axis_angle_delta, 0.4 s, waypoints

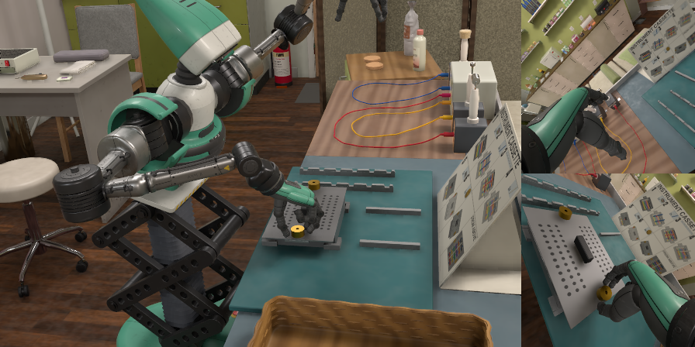R 474 -271 70, 0 -1 -100, 74 67 -1, 36, tips 15 21 124, 23 72 125, 6 72 125, -10 40 65, -22 40 58. L 480 280 410, 0 0 -100, -100 0 0, 96, tips 15 12 123, 21 -106 124, 4 -106 125, -13 -107 122, -28 -104 102. Base. Camera 893 -1366 765, -37 82 -43, 92 38 -8

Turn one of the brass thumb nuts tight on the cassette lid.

right position: 0.0 0.2 0.0; rotation: 0.00 0.00 1.00 52.1; gripper: 3.7; thumb: 0.0 0.0 0.0; index: 0.0 0.0 0.0; middle: 0.0 0.0 0.0; ring: 0.0 0.0 0.1; little: 0.0 0.0 0.1
left position: 0.0 0.0 0.0
base: 0.0 0.0 0.0
